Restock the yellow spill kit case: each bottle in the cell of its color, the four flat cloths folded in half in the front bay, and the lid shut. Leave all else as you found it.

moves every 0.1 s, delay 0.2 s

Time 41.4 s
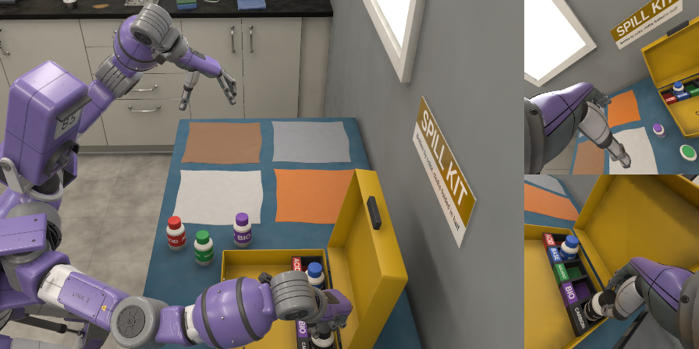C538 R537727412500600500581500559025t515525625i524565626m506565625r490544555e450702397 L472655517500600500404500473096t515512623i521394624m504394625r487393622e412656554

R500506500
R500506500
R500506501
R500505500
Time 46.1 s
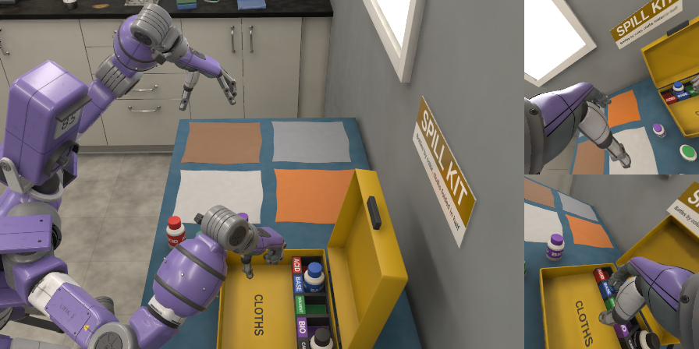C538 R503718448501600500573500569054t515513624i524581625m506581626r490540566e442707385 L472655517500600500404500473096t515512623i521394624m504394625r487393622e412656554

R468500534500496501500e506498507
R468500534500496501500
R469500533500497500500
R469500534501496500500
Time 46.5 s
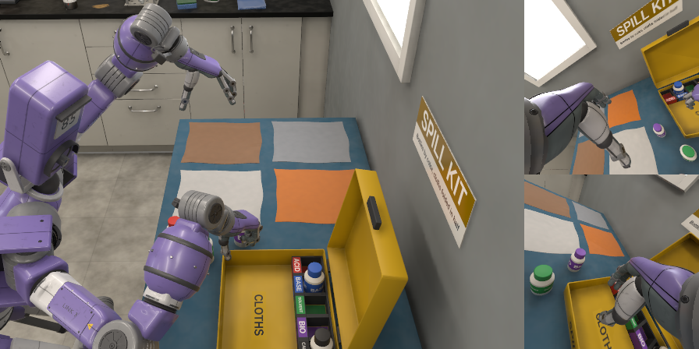C538 R490718462501600499569500572054t515513624i524581625m506581626r490540566e444707387 L472655517500600500404500473096t515512623i521394624m504394625r487393622e412656554

R469500533501496501500
R469501532500497501500
R471504530500497500500
R477512524
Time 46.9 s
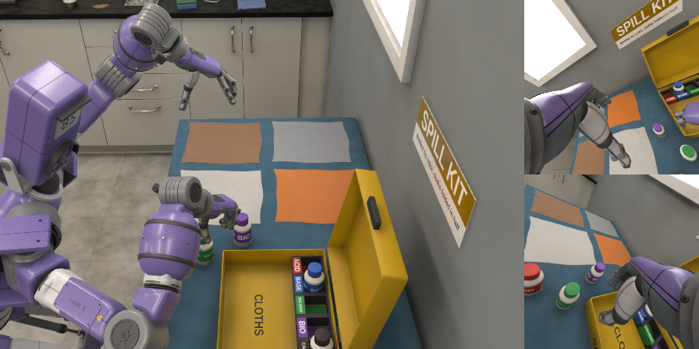C538 R477718475501600500566500576054t515513624i524581625m506581626r490540566e448707393 L472655517500600500404500473096t515512623i521394624m504394625r487393622e412656554

R484522517500498500500e503507506
R492530509
R497533503
R500529500
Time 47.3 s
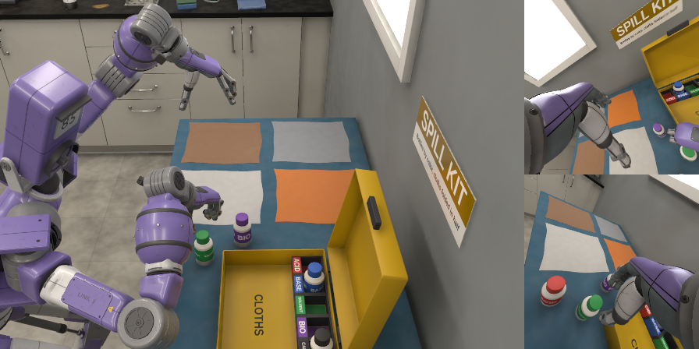C538 R467722486501600500563500578054t515513624i524581625m506581626r490540566e452708399 L472655517500600500404500473096t515512623i521394624m504394625r487393622e412656554

R500521500
R500512500
hold
hold
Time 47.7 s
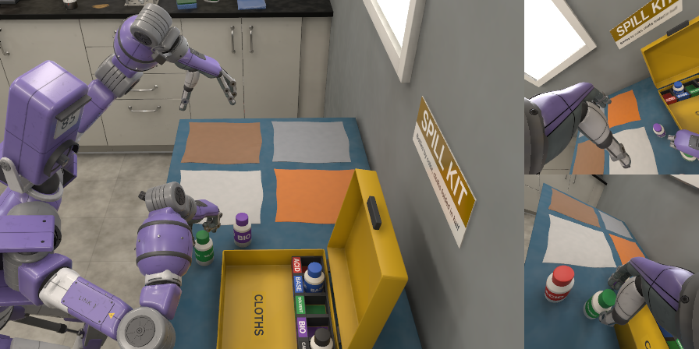C538 R466734486501600500563500578054t515513624i524581625m506581626r490540566e450714397 L472655517500600500404500473096t515512623i521394624m504394625r487393622e412656554

hold
Rt500506500i500495500m500495500
hold
Ri500495500m500495500
Rt500504500i500495500m500495500
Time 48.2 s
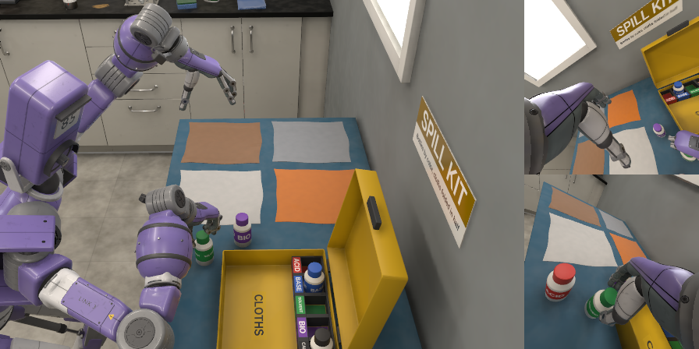C538 R466735486501600500563500578049t515515624i524579625m506579626r490540566e450714397 L472655517500600500404500473096t515512623i521394624m504394625r487393622e412656554

Rt500504500i500495500m500495500
Rt500504500i500495500m500495500
Rt500504500i500495500m500494500
Rt500504500i500495500m500494500
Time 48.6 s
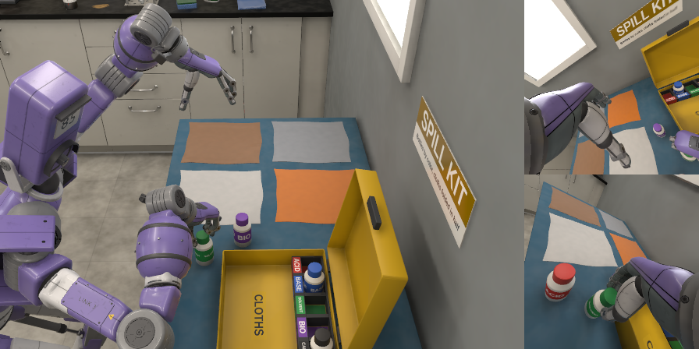C538 R466735486501600500563500578038t515521624i524573625m506573626r490540566e450714397 L472655517500600500404500473096t515512623i521394624m504394625r487393622e412656554

Rt500504500i500495500m500494500
Rt500504500i500495500m500494500
Rt500504499i500498500m500498499
Rt501513497i499495499m500495498r500500498
Rt502521494i499492497m499492496r500500497
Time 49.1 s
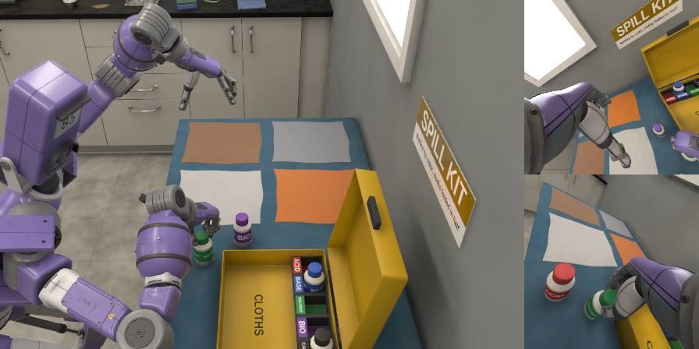C538 R466735486501600500563500578029t515523625i524568626m506567626r490540566e450714397 L472655517500600500404500473096t515512623i521394624m504394625r487393622e412656554

Rt502522494i498490497m499490496
Rt502522494i498488497m499488496r500500497
Rm500488496r500500497
Ri499488497
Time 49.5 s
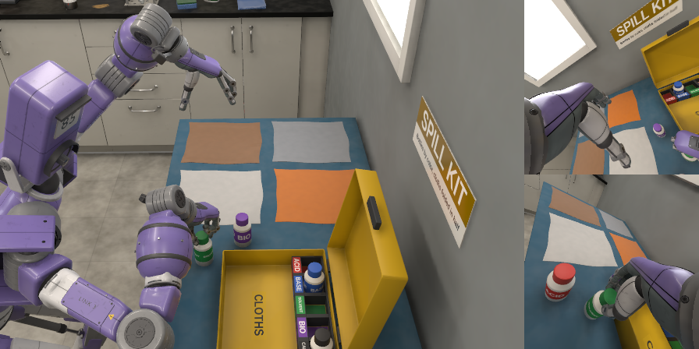C538 R466735486501600500563500578026t515526624i524567625m506567625r490541564e450714397 L472655517500600500404500473096t515512623i521394624m504394625r487393622e412656554

Rr500500497
hold
hold
R500493500r500501497
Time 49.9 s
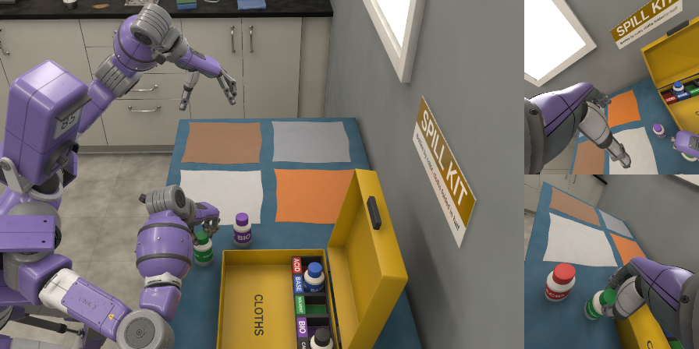C538 R466735486501600500563500578026t515525624i524567626m506566626r490541560e450714397 L472655517500600500404500473096t515512623i521394624m504394625r487393622e412656554

R500484500
R500473500
R501465500
R501461499m500489496r500502499
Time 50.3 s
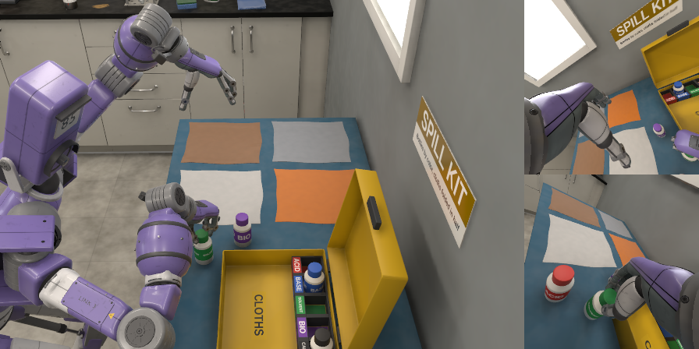C538 R466732486501600500563500578026t515525624i524567626m506566626r490541557e450713398 L472655517500600500404500473096t515512623i521394624m504394625r487393622e412656554

R504460497500501501500
R511467492500503501500
R519478485500506500500e497487493
R528489478500509500500
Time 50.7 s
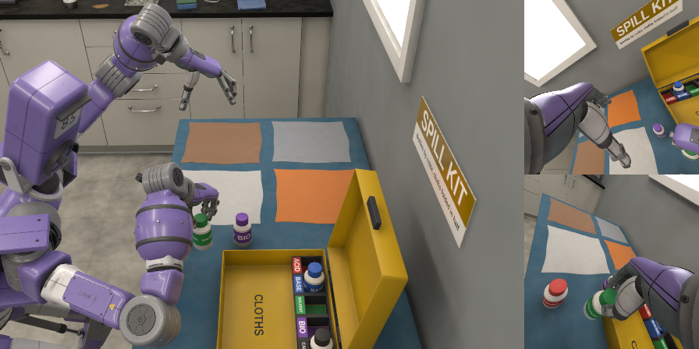C538 R467717486500600500563500577026t515525624i524567626m506566626r490543556e453706401 L472655517500600500404500473096t515512623i521394624m504394625r487393622e412655554

R534496473500511500500
R536500471500511500500
R536500471500511499500
R536500471500511499500
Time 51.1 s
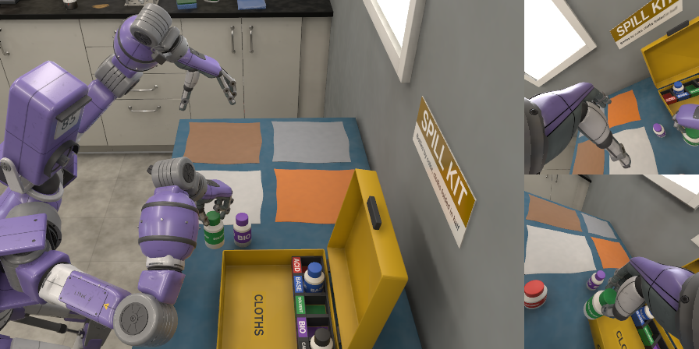C538 R477711478499600500572500570026t515525624i524567626m507566626r490543556e451703398 L472655517500600500404500473096t515512623i521394624m504394625r487393622e412656554

R536500471500511500500
R537500471500512500500
R537500471500512500500
R536500472500511499500
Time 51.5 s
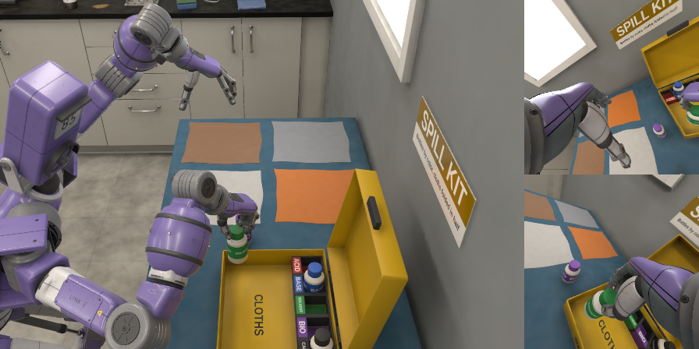C538 R492712466499600500581500558026t515525624i524567626m507566626r490543556e448704393 L472655517500600500404500473096t515512623i521394624m504394625r487393622e412656554

R535500472500511499500e500496500
R537500471499511500500e501496502
R537500474499511500500e503494505
R540501479500509499500
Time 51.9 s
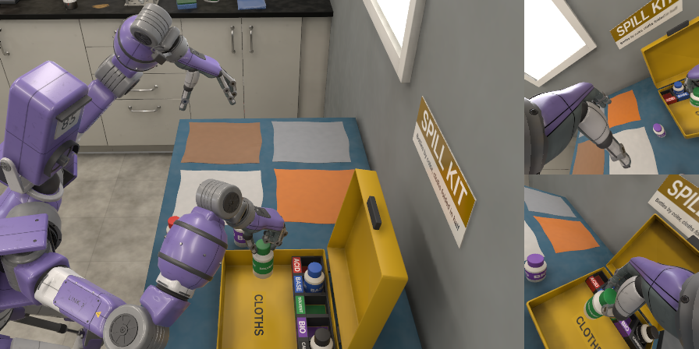C538 R507712454499600501590500544026t515525624i524567626m507566626r490543556e448703393 L472655517500600500404500473096t515512623i521394624m504394625r487393622e412656554

R541502485500507499500
R542504490500505499500
R540507494499504499500
R530513497
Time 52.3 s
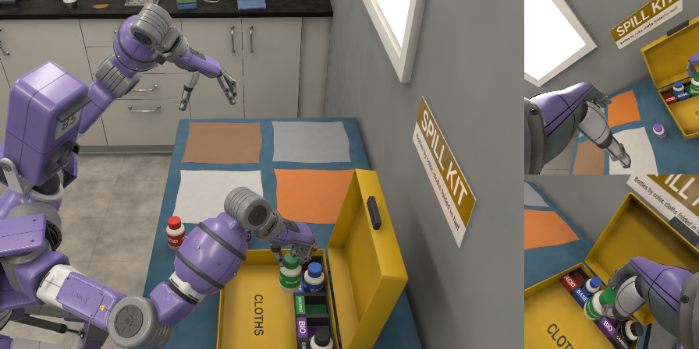C538 R523712445499600501595501532026t515525624i524567626m507566626r490543556e450701397 L472655517500600500404500473096t515512623i521394624m504394625r487393622e412656554

R519519499500501499500
R509521500
R503518500
R500510501
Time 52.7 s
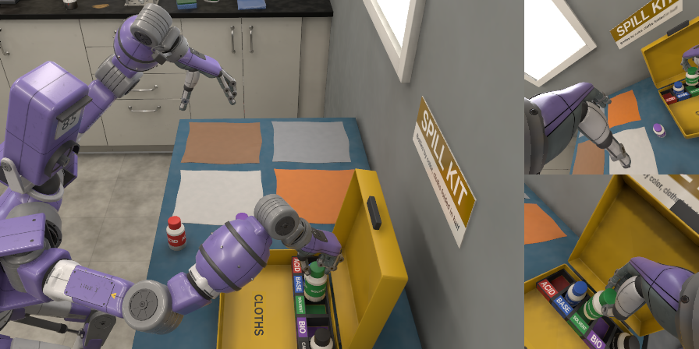C538 R536717443499600500596501529026t515525624i524567626m507566626r490543556e454701404 L472655517500600500404500473096t515512623i521394624m504394625r487393622e412656554

hold
R500500501
hold
hold
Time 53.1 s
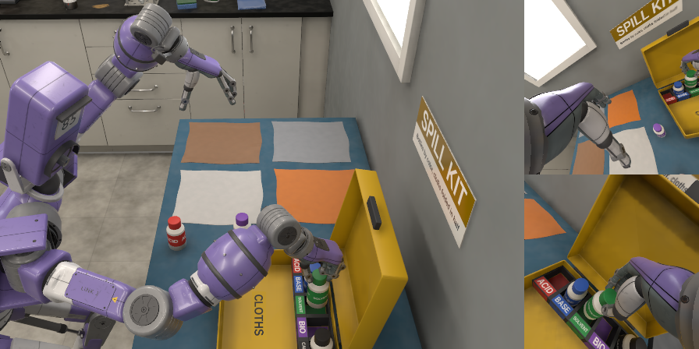C538 R537723443500600500596500528026t515525624i524567626m507566626r490543556e454704404 L472655517500600500404500473096t515512623i521394624m504394625r487393622e412656554

R499502500500501500500
R498504499
R499505499
R500505499
R500506500
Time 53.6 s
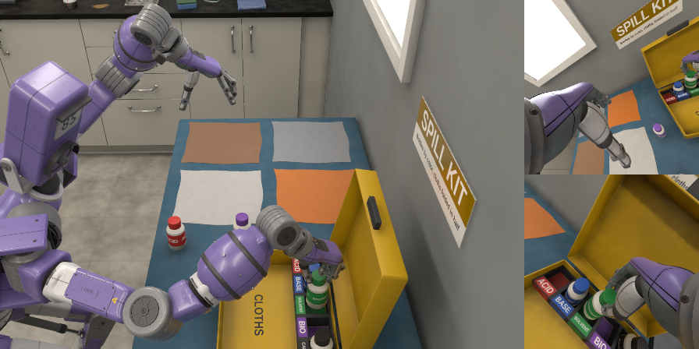C538 R537724443500600500596500528026t515525624i524567626m507566626r490543556e454705403 L472655517500600500404500473096t515512623i521394624m504394625r487393622e412656554

R500506500
R500506500
R500506500
R500506500
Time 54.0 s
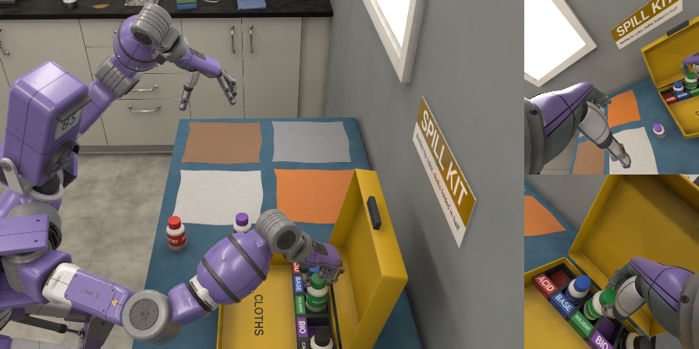C538 R537726443500600500596500528026t515525624i524567626m507566626r490543556e453706402 L472655517500600500404500473096t515512623i521394624m504394625r487393622e412656554

R500506500
R500506500
R500506500
R500505500
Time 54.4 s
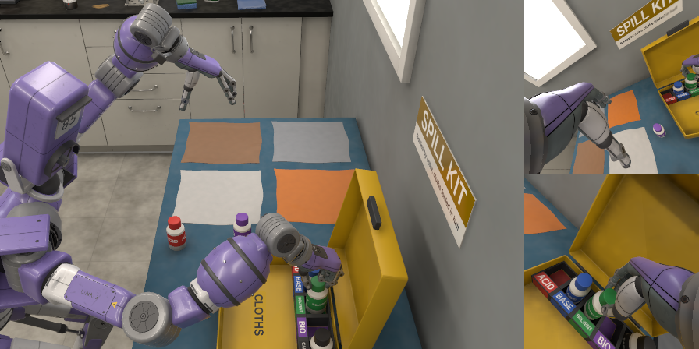C538 R537729443500600500596500528026t515525624i524567626m507566626r490543556e453707402 L472655517500600500404500473096t515512623i521394624m504394625r487393622e412656554

R500505500
R500506500
R500506500
R499506500
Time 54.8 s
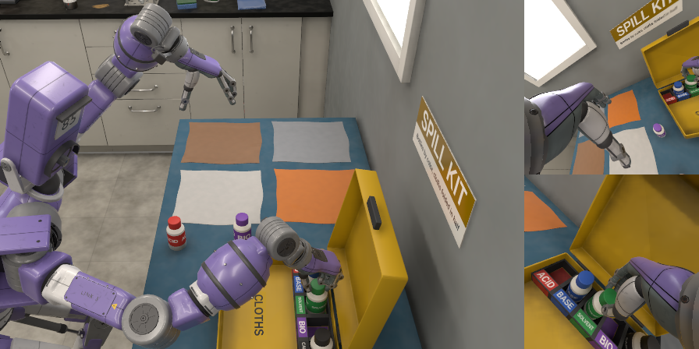C538 R537731443500600500596500527026t515525624i524567626m507566626r490543556e453709401 L472655517500600500404500473096t515512623i521394624m504394625r487393622e412656554

R499506500
R500506500
R500505500
R500504500
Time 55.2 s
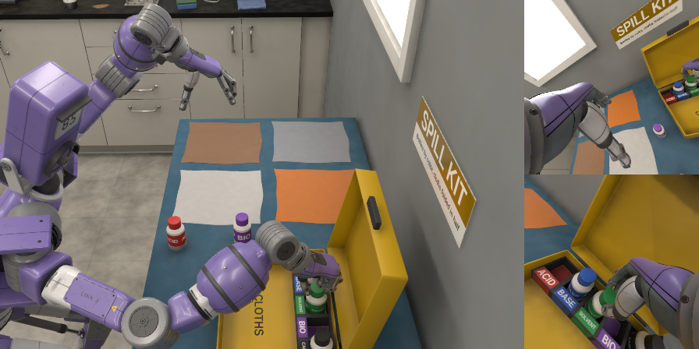C538 R537734443500600500596500528026t515525624i524567626m507566626r490543556e452710401 L472655517500600500404500473096t515512623i521394624m504394625r487393622e412656554

R500500500
hold
hold
R500500500
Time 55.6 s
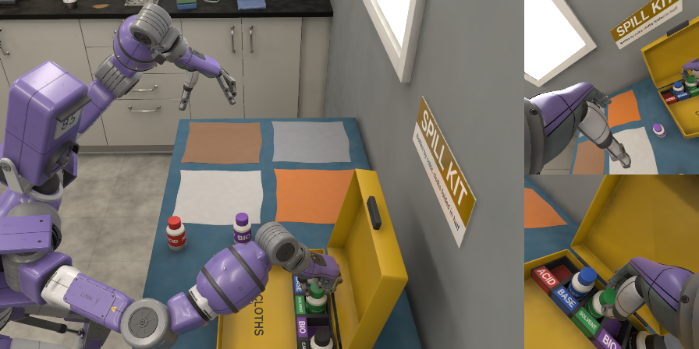C538 R537734443500600500596500527026t515525624i524567626m507566626r490543556e452710401 L472655517500600500404500473096t515512623i521394624m504394625r487393622e412656554

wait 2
Rt501513497i498493498m500493498
Rt500502500i500499500m500499500
Rt500499500i500501500m500501500
Rt500499500i500502500m500502500
Rt500499500i500502500m500502500
Rt500498500i500503500m500503500
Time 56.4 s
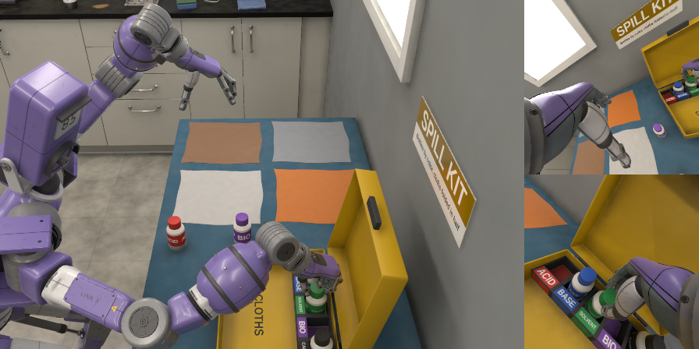C538 R537734443500600500596500528029t515524625i524568626m507567626r490543556e452710401 L472655517500600500404500473096t515512623i521394624m504394625r487393622e412656554

Rt500493500i500507500m500508500r500499503
Rt500491499i500508499m500509499r500497506
Rt500494499r500497506
Rt500498500r500498506
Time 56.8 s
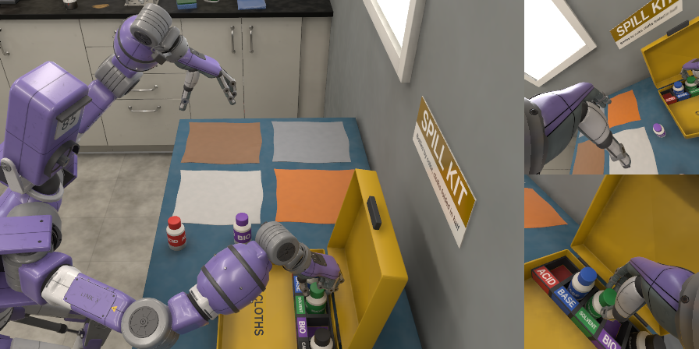C538 R537734443500600500596500528039t515520625i524573626m507573626r490543557e452710401 L472655517500600500404500473096t515512623i521394624m504394625r487393622e412656554

Ri499501500r500500505
Rr500500504
hold
hold
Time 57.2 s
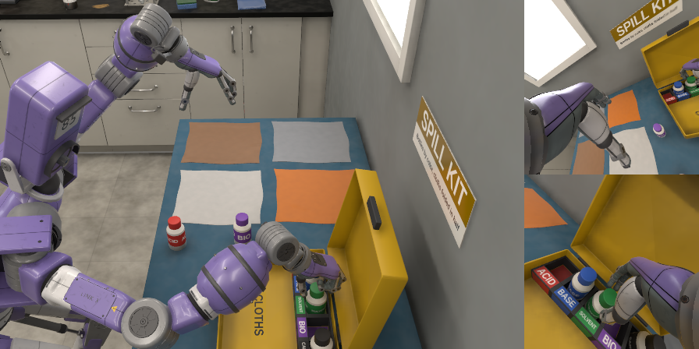C538 R537734443500600500596500528047t515515624i524578625m507578625r490540564e452710401 L472655517500600500404500473096t515512623i521394624m504394625r487393622e412656554

R500493500t500497500i500504500m500504500
R500484500
R500473501t500497500
R499468502
R494469508499499500500
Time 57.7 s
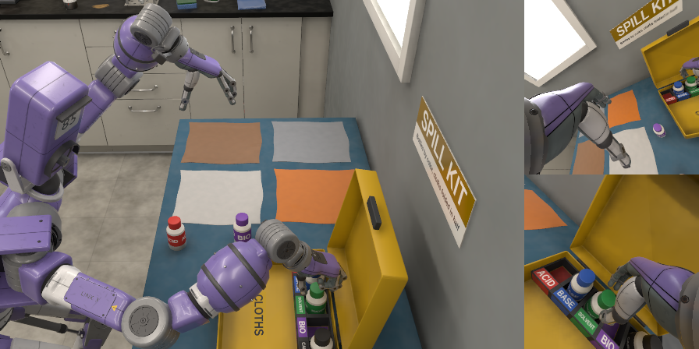C538 R537731443500600500596500527052t515514625i523580625m507581625r490540566e453709401 L472655517500600500404500473096t515512623i521394624m504394625r487393622e412656554

R488475516499498500500
R481485526500496500500
R476494532500494500500
R474500536500494501500
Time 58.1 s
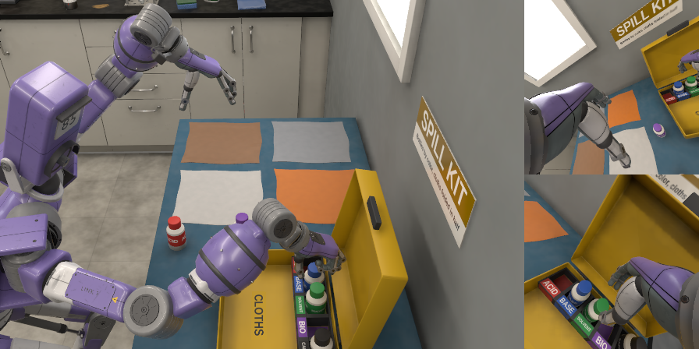C538 R534719446500600500596500529054t515513625i523581625m507582625r490540566e454704404 L472655517500600500404500473096t515512623i521394624m504394625r487393622e412656554

R473500537500494501500e501501503
R472500538500494500500e501500503
R472500537500494500500
R472501538500493501500
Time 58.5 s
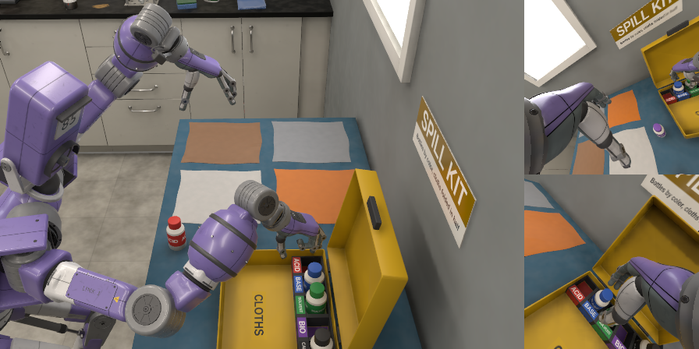C538 R524718460500600500593500537054t515513625i523581625m507582625r490540566e454705405 L472655517500600500404500473096t515512623i521394624m504394625r487393622e412656554

R472500539501493501500
R472500537501494500500
R472500537500494500500
R472501537500494501500
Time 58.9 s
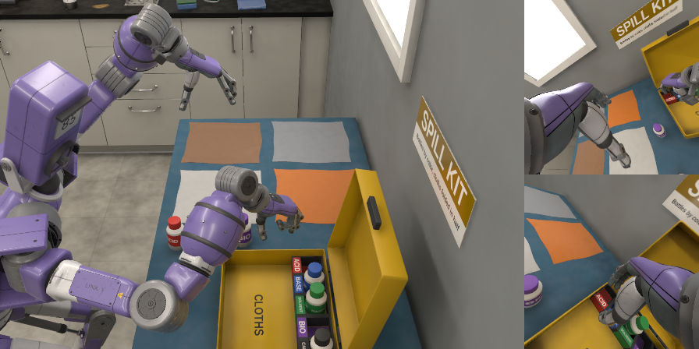C538 R512718476500600500589500545054t515513625i523581625m507582625r490540566e456705409 L472655517500600500404500473096t515512623i521394624m504394625r487393622e412656554

R472501538500493501500e506497520
R473501537500494500500e505497519
R474502535500494500500e505499521
R479511528500495500500e503505515
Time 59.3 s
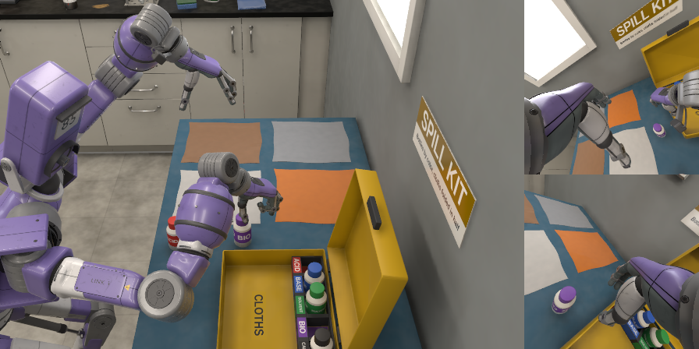C538 R500718491500600499585501552054t515513625i523581625m507582625r490540566e458706416 L472655517500600500404500473096t515512623i521394624m504394625r487393622e412656554

R486522520500496500500
R493530510
R497534503
R500530500
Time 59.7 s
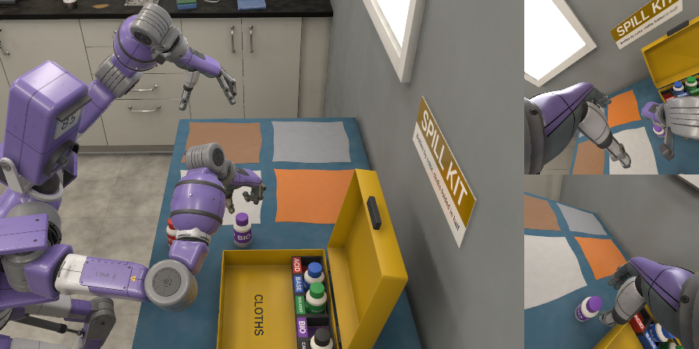C538 R492722503500600499581500558054t515513625i523581625m507582625r490540566e459707422 L472655517500600500404500473096t515512623i521394624m504394625r487393622e412656554

R500522499
R500512500
hold
hold
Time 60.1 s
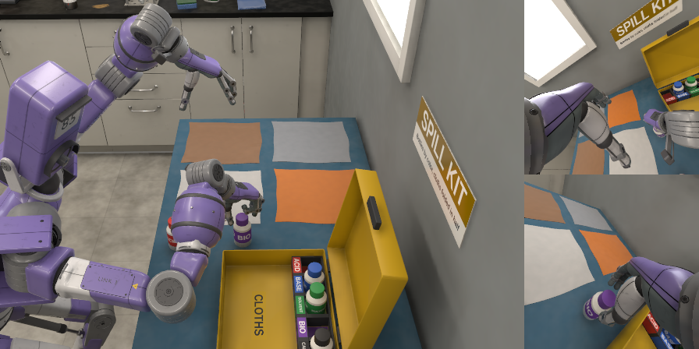C538 R491734504500600499581500559054t515513625i523581625m507582625r490540566e459714420 L472655517500600500404500473096t515512623i521394624m504394625r487393622e412656554

hold
Rt500506500i500495500m500495500
hold
Ri500495500m500495500
Rt500505500i500495500m500495500
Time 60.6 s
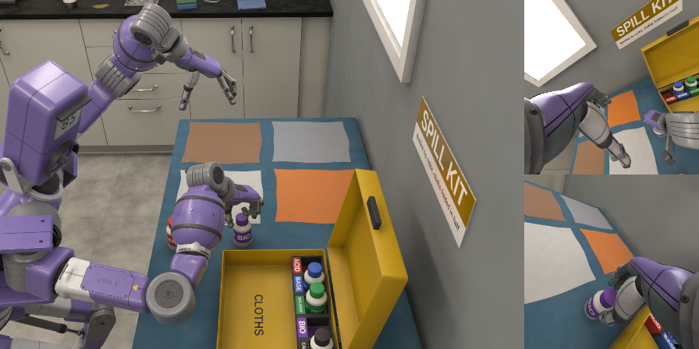C538 R491735504500600499581500559050t515515625i523579625m507580625r490540566e458715420 L472655517500600500404500473096t515512623i521394624m504394625r487393622e412656554

Rm500495500
Rt500504500i500496500m500495500
Rt500504500i500496500m500495500
Rt500505500i500496500m500495500
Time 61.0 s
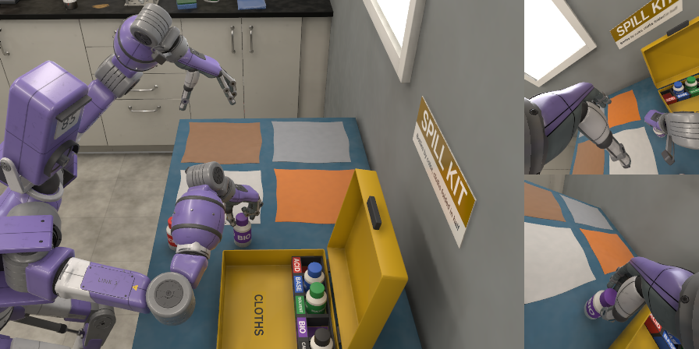C538 R491735504500600499581500559038t515521625i523573625m507573625r490540566e458715420 L472655517500600500404500473096t515512623i521394624m504394625r487393622e412656554

Rt500505500i500496500m500495500
Rt500505499i500496500m500495500
Rt500500499m499500500
Rt500506499i500499500m500498499
Rt501514497i500496499m500495498r500500498
